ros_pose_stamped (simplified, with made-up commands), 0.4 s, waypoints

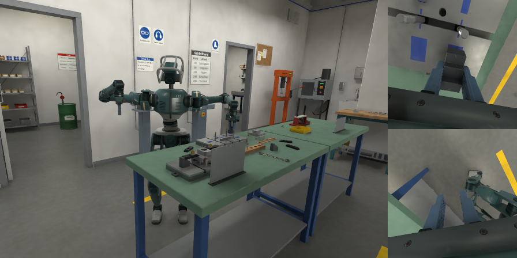R 317 -362 223, 0 0 -100, -97 -24 0, 26. L 188 508 86, 1 -1 -100, -79 -61 0, 30. Base. Camera 1966 80 502, -97 6 -23, 6 100 3
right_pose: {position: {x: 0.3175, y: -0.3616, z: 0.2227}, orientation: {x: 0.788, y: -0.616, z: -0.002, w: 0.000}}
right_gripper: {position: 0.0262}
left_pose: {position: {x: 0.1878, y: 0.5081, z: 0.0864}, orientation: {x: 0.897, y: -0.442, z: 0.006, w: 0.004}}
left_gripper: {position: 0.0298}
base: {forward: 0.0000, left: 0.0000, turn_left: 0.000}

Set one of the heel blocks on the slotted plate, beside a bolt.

right_pose: {position: {x: 0.3174, y: -0.3619, z: 0.2226}, orientation: {x: 0.788, y: -0.616, z: -0.003, w: 0.000}}
left_pose: {position: {x: 0.1883, y: 0.5073, z: 0.0688}, orientation: {x: 0.899, y: -0.438, z: 0.010, w: 0.006}}
left_gripper: {position: 0.0000}
